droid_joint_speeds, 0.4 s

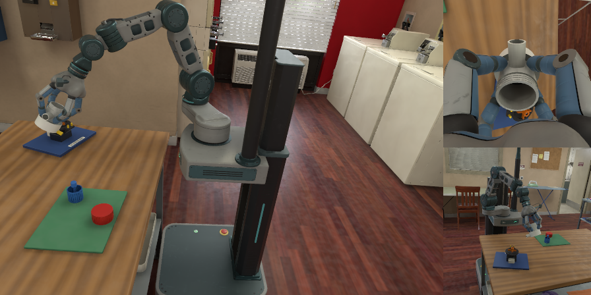R joints 66 -91 18 101 2 29 75, 603 66 199, 49 21 -85, 60 -79 15, 49, tips 0 -33 156, 33 0 156, 0 35 157, -35 0 157. Torso joints 575. Base. Camera 150 1061 671, -11 -87 -49, -99 7 11

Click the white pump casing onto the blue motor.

[-0.48, 1.06, 0.41, -0.92, -0.08, 1.32, -0.15, 0.79, 0.000, 0.000, 0.002, 0.000, 0.000, 0.000, 0.000, 0.000, 0.000, 0.000, 0.000, 0.000, 0.000, 0.000, 0.000, 0.000]
